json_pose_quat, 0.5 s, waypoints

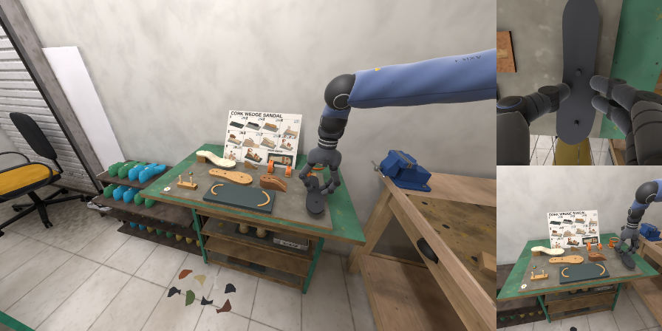R 617 -370 70, 0 0 -100, -43 -90 0, 29, tips 0 -24 175, 15 24 177, -15 30 178. Base. Head -9 30. Camera 144 -21 473, 86 -14 -50, -16 -99 0
{"arm": {"position": [0.617, -0.370, 0.070], "rotation": [0.001, -0.976, 0.219, -0.001], "gripper": 0.029, "thumb": [0.000, -0.024, 0.175], "index": [0.015, 0.024, 0.177], "middle": [-0.015, 0.030, 0.178]}, "base": [0.000, 0.000, 0.000], "head": [-0.164, 0.519]}

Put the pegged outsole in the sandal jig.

{"arm": {"position": [0.620, -0.356, 0.087], "rotation": [0.001, -0.984, 0.181, 0.000], "gripper": 0.013, "thumb": [0.000, -0.010, 0.170], "index": [0.015, 0.013, 0.173], "middle": [-0.015, 0.018, 0.174]}, "head": [-0.162, 0.521]}
